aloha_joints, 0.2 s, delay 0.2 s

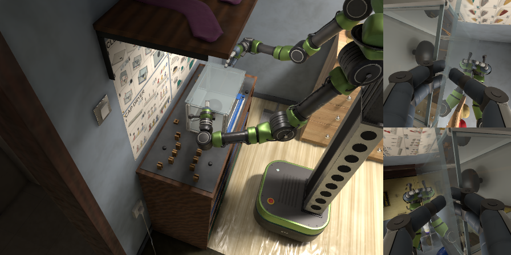R joints 21 23 57 105 -97 77, 632 -178 1045, 30 87 -40, -6 -40 -91, 1, tips 0 -9 145, 12 9 147, -12 8 146. L joints 21 24 56 105 -98 77, 632 179 1044, 29 -87 -40, 6 -40 91, 1, tips 0 10 145, 12 -8 146, -12 -8 146. Torso joints 759. Base. Camera 327 1165 2105, 24 -60 -76, -93 -36 0
[0.360, 0.411, 0.970, 1.837, -1.709, 1.344, 0.01, 0.000, 0.010, 0.145, 0.012, -0.008, 0.146, -0.012, -0.008, 0.146, 0.359, 0.401, 0.988, 1.838, -1.698, 1.343, 0.00, 0.000, -0.009, 0.145, 0.012, 0.009, 0.147, -0.012, 0.008, 0.146, 0.759, 0.000, 0.000, 0.000]

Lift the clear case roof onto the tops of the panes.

[0.361, 0.416, 0.947, 1.827, -1.703, 1.359, 0.00, 0.000, -0.010, 0.135, 0.012, 0.013, 0.134, -0.012, 0.013, 0.134, 0.360, 0.404, 0.971, 1.828, -1.694, 1.355, 0.00, 0.000, 0.011, 0.135, 0.012, -0.015, 0.134, -0.012, -0.013, 0.135, 0.759, 0.000, 0.000, 0.000]
